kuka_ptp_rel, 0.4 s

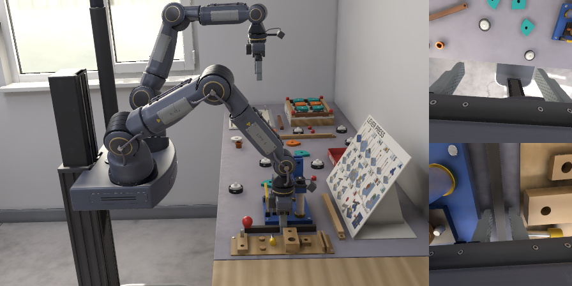R joints 2 60 -11 82 -17 37 7, 542 -247 15, 0 0 -100, -1 -100 0, 26. L joints -12 23 0 71 -20 91 12, 497 219 411, 0 0 -100, 0 -100 0, 110. Torso joints 579. Base. Camera 409 -1522 772, -5 94 -34, 100 4 -5

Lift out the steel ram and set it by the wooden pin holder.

R: PTP_REL {A1 -1.61, A2 -6.51, A3 1.72, A4 1.88, A5 -1.44, A6 5.31, A7 1.62}
L: PTP_REL {A1 -0.02, A2 -0.04, A3 0.01, A4 -0.11, A5 0.00, A6 0.14, A7 -0.02}
SET_torso({t1 -0.8})
